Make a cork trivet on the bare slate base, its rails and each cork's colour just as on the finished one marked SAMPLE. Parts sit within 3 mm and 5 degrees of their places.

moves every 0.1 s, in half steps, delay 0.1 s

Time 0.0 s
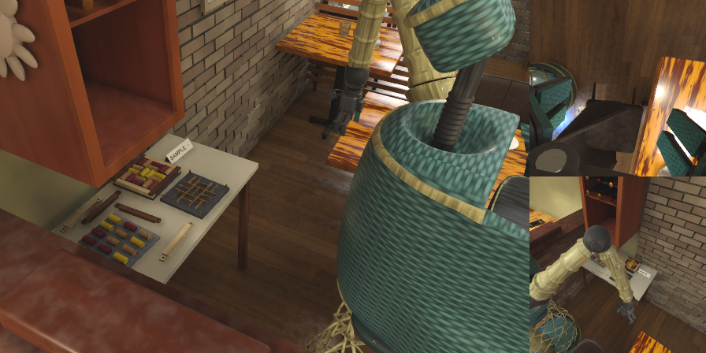C540 R593729596500600501557499582112e589560549

R499498498
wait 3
Re499502494
Re499504489
Re500504488
Re498504488
Re497506486
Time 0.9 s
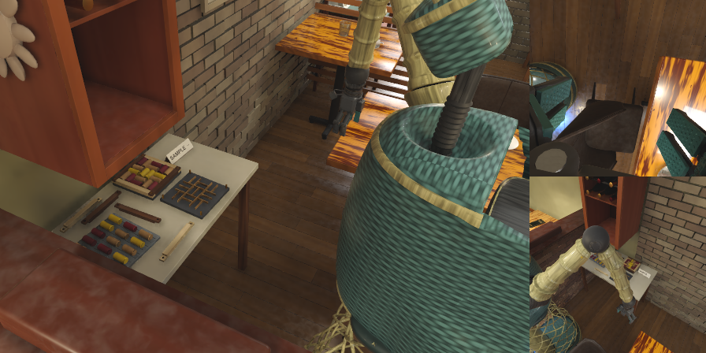C540 R593729596500600501557499582112e589561547

R500498500e499506485
Re498506483
Re497508481
Re498510480
Re497510479
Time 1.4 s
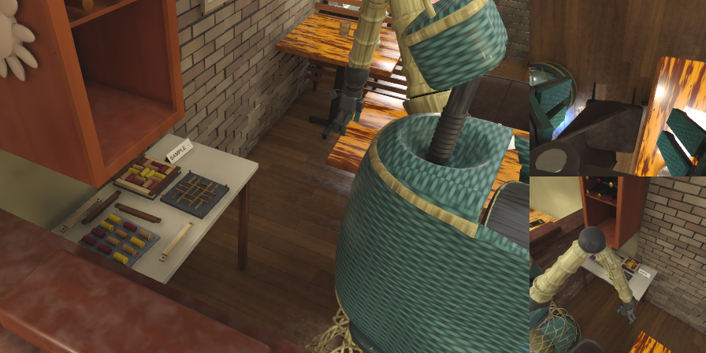C540 R593729596500600501557500582112e589562543

Re496512477
Re497514474
Re496514472
Re496516472
Re495516471
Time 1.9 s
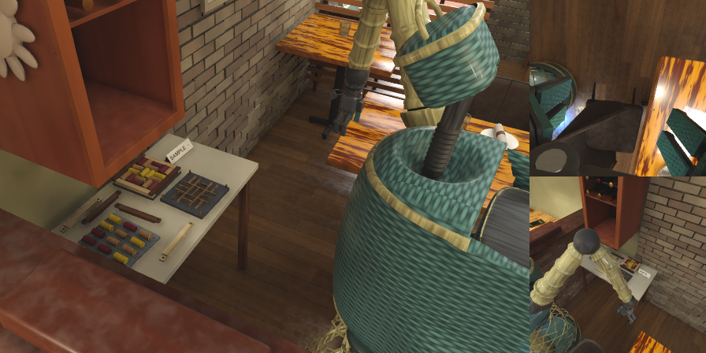C540 R593729596500600501557499582112e588566536

Re497518470
Re496520468
Re496520468
Re497522470
Re499522469
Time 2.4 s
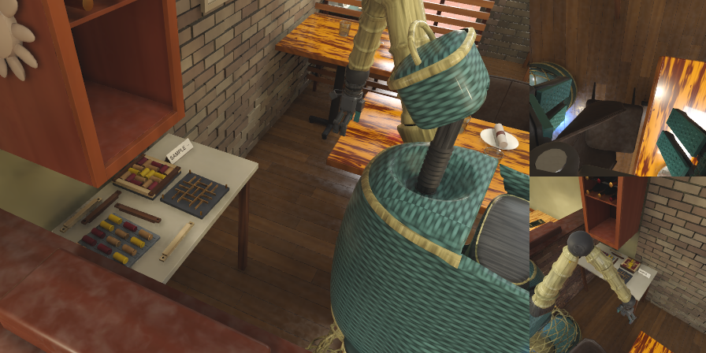C540 R593728596500600501557499582112e588571528

Re499524469
Re498524467
Re496526468
Re499526469
Re499526469
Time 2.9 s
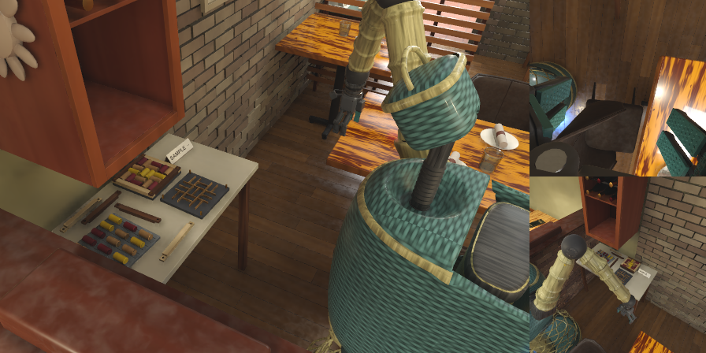C540 R593728596500600501557499582112e587577520

Re498528471
Re498528471
Re500528470
Re501530472
Re501530472
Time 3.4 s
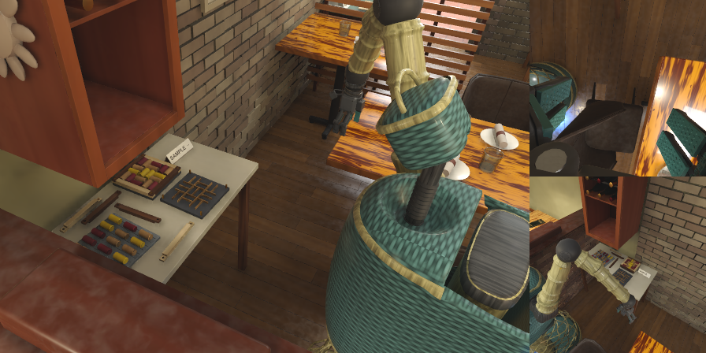C540 R593728596500600501557499582112e587585511

Re501530472
R500500500e499530473
Re500532475
Re500532475
Re500532475
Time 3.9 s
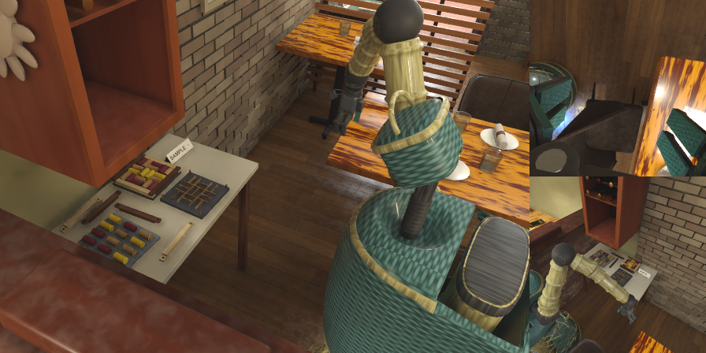C540 R593728596500600501557499582112e588593504

Re502532474
Re502534474
Re501534477
Re502534478
Re502534478
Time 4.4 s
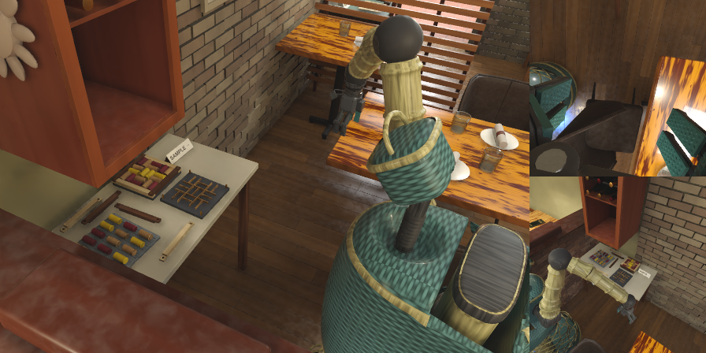C540 R593728596500600501557500582112e588602497

Re502534478
Re502534478
Re501536481
Re501536481
R500500500e501536481
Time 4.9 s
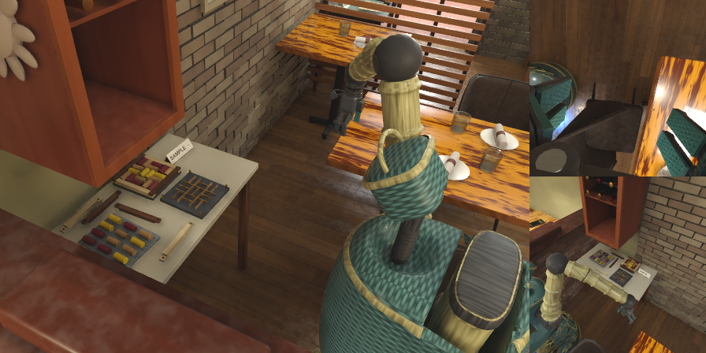C540 R593728596500600501557500582112e589611491

Re503532485
Re502528487
Re501524490
Re501522490
Re502520492
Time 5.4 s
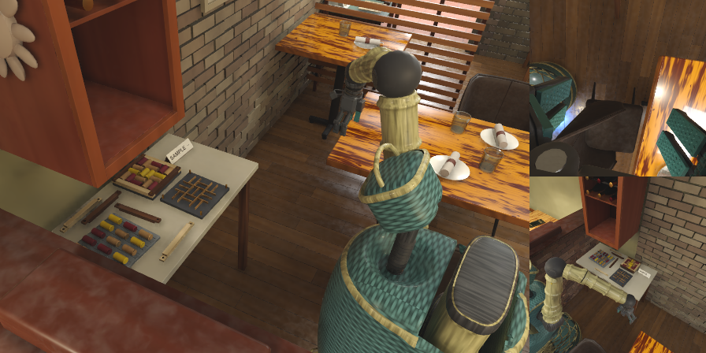C540 R593728596500600501557499582112e589619487

Re502518492
Re501516493
R499502498e502514495
Re500512496
hold
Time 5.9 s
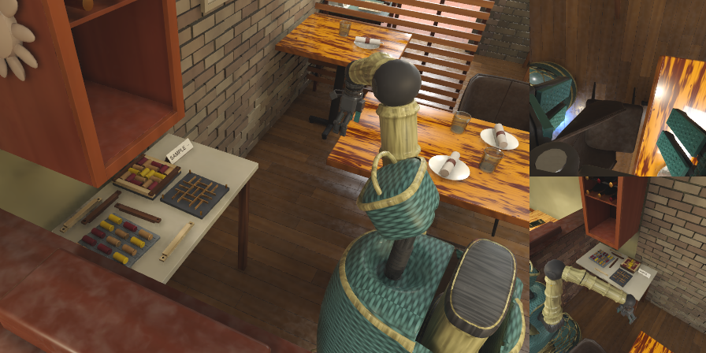C540 R593729596500600501557500582112e590624484

R500500500e501508497
Re501508497
hold
hold
hold
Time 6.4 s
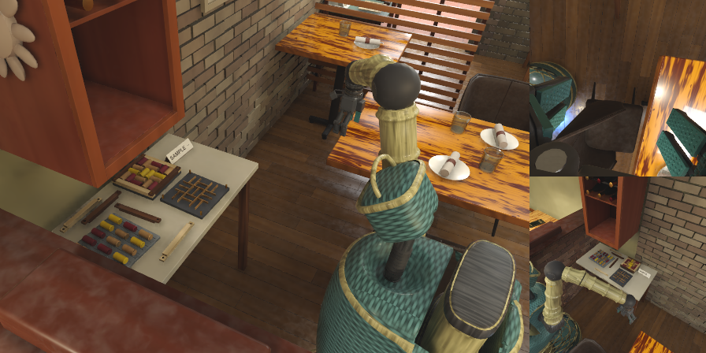C540 R593729596500600501557499582112e590626484

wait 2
R495504498
R486510496497496499500
R478518494493494499500
R471526493491492500500
R465532490489490501500
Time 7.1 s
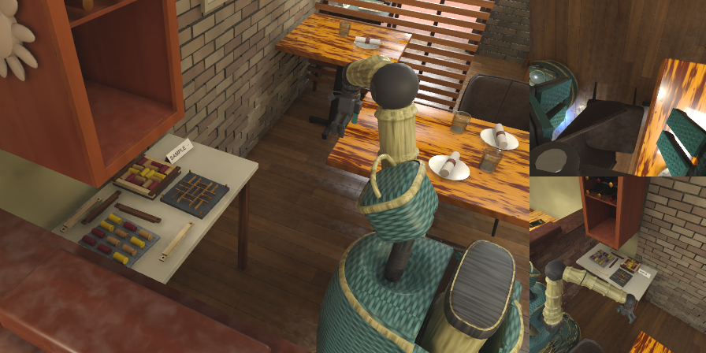C540 R590731595500600498555501584112e589626485

R457538485488488500500e501506527
R449544482487486500500
R445548478483484502500
R439552472480482502500
R433556466479480503500e497514545
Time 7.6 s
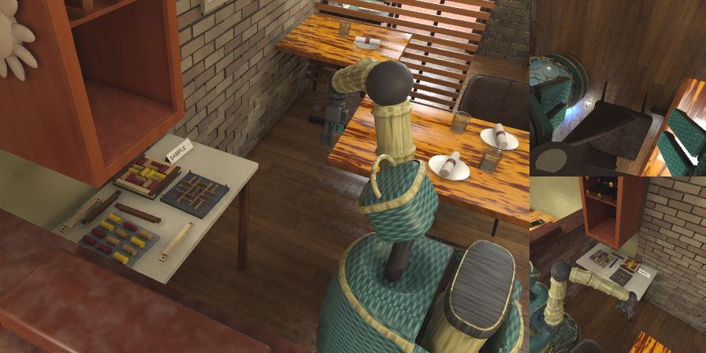C540 R578742591501599486544512589112e588629493

R430560459479478503500e502516549
R428560453477476504500e501518552
R425560445473474505500e497522557
R423558438472474506500e496524559
R423556430472472506500e497526561
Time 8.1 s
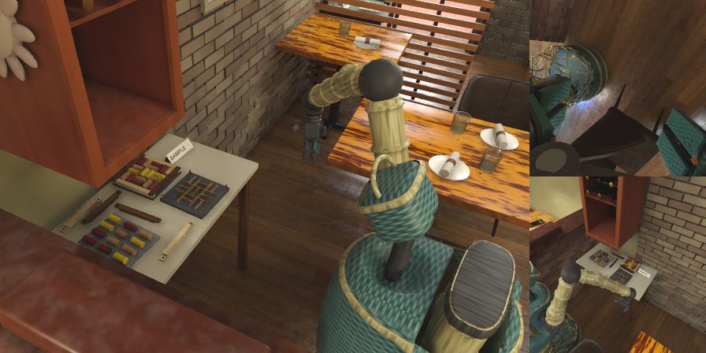C540 R559758579504594466524533592112e586633506

R424552423470472507500e501530564
R424548419468472508500e500534566
R426542415467470511500e502536565
R430534409467470511500e502538567
R436524403467470511500e504540566
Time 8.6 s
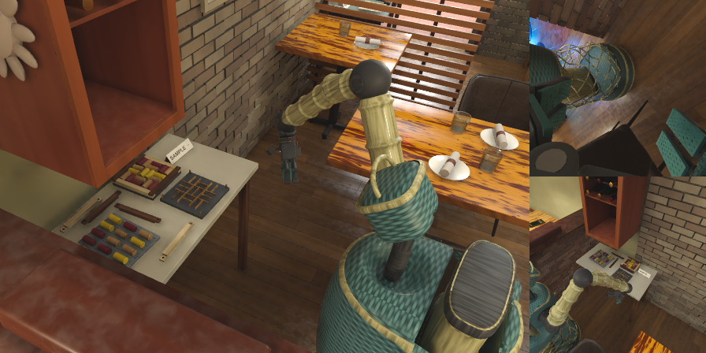C540 R538772558512581443497558581112e584642522

R444516401467468511500e504540566
R456512399470468507500e502542563
R471508397473468501500e499542557
R487506398479464495500e497542549
R503504401487462489500e494540544
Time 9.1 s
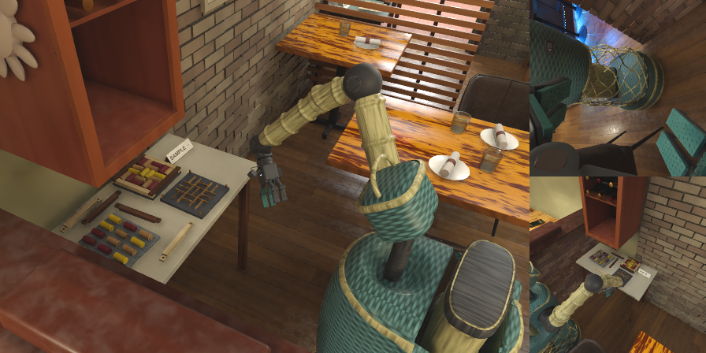C540 R525777531528564428472577557112e583652538

R515504407497460486500e492538539
R525506416504458486500e489536534
R529504425509456488500e485536531
R528502435513458491500e486534528
R526500443518460495500e488534527
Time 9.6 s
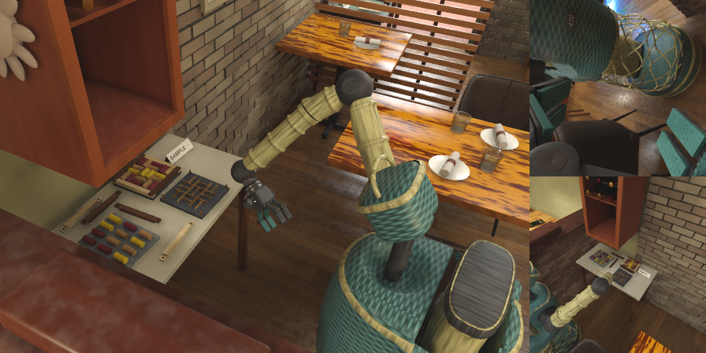C540 R529779507561557445462582543112e580662547

R521498452521460500500e489534526
R516494462521462505500e489534526
R509494466522466511500e490534524
R503496469522470515500e490532524
R498496467520474521500e491532521
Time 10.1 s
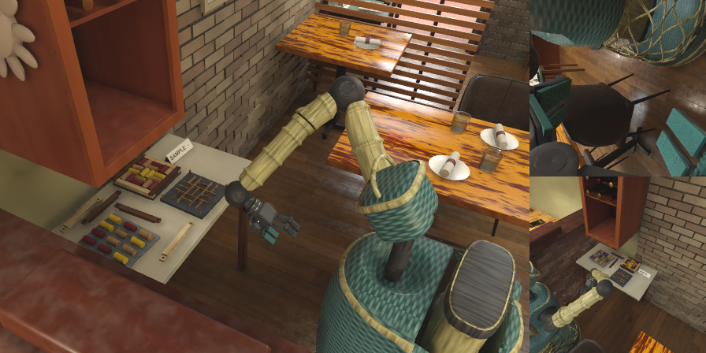C540 R534778494573566483445572541112e577670554

R491496462518478524500e488532520
R486496458515484528500e487532518
R484496454512490530500e486532517
R484498450508494532500e489532517
R482496446506496531500e485530515
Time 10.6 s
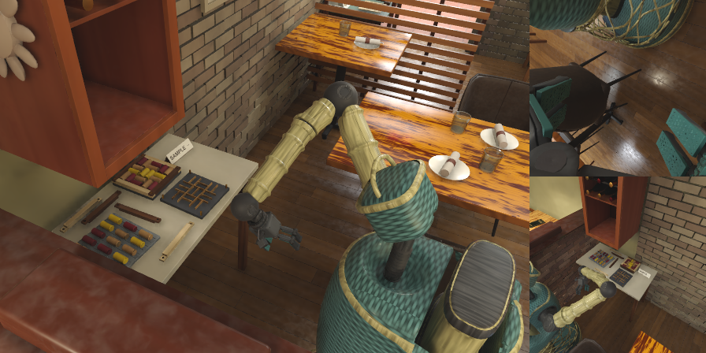C540 R531777484556582508423549540112e574678559

R484492445501498531500e486528512
R485490447498500530500e489528513
R487490450496502530500e491528512
R488488452494502526500e491526512
R488486454493502524500e492524511
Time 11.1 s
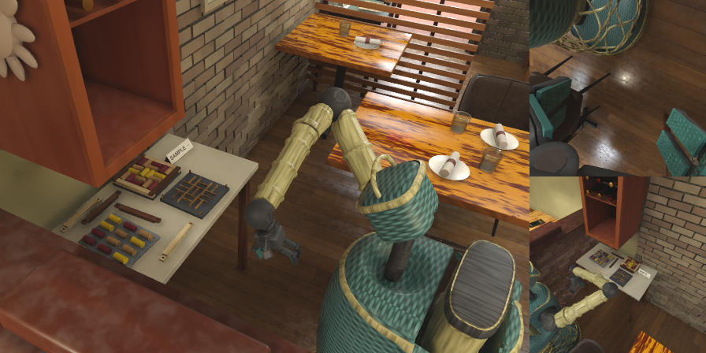C540 R527775469530595511411524539112e570686562

R491486459492502523500e494522510
R492486465493504520500e496520509
R494486469493504517500e496518509
R495486471493502515500e495518507
R496486475493502513500e498514508
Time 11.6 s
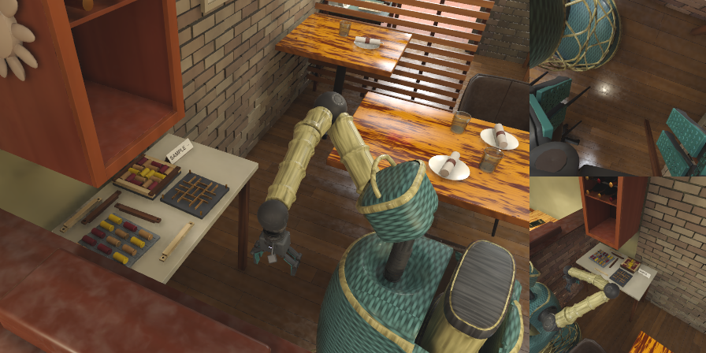C540 R525770459510599505409507541112e568691563

R497490481494502510500e498512505
R497492486496502509500e498510505
R499494489497500506500e500506504
R499498494497500504500e501504502
hold
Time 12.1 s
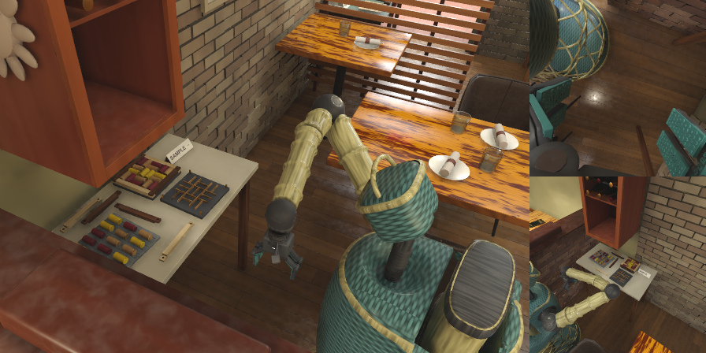C540 R524768454500600501409500542112e567693565

hold
hold
B505500500
B515500500
R498500501 B526500500
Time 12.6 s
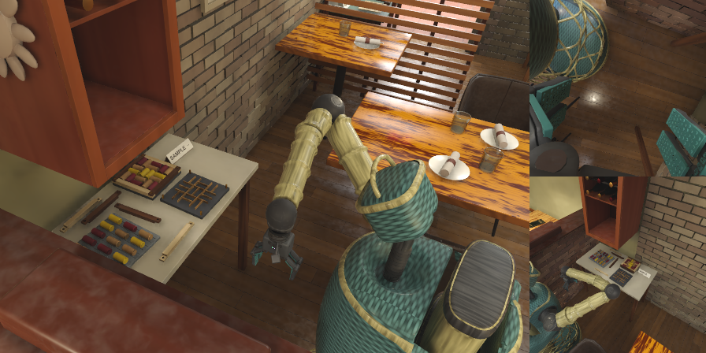C540 R523767454500600500409500542112e566693565

B536500501
B546500501
B554500500
B560500501
B564500501
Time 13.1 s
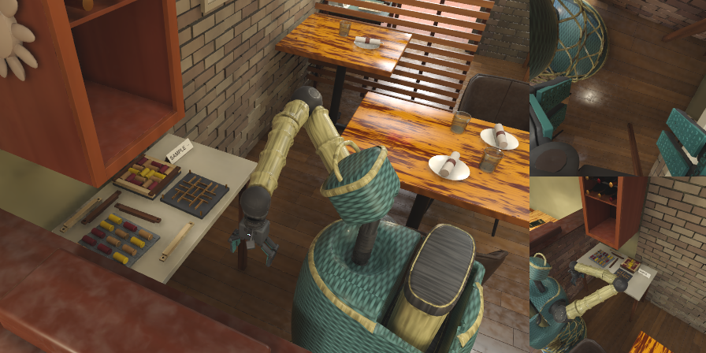C540 R500767470500600500409500542112e543693581

B566500501
B566500501
B564500501
B560500501
B553500501
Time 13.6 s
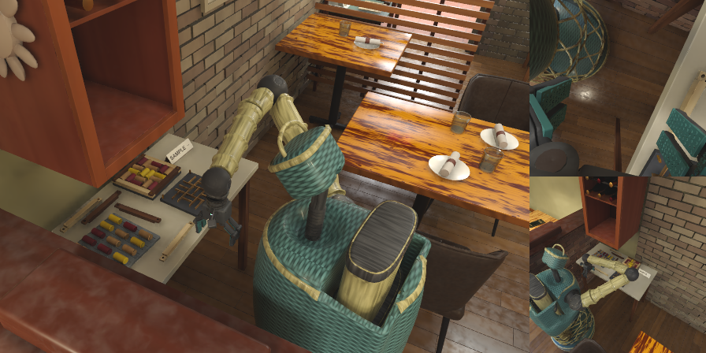C540 R474768487500600500409500542112e519693597

B545500500
B536500500
B526500501
B514500501
hold
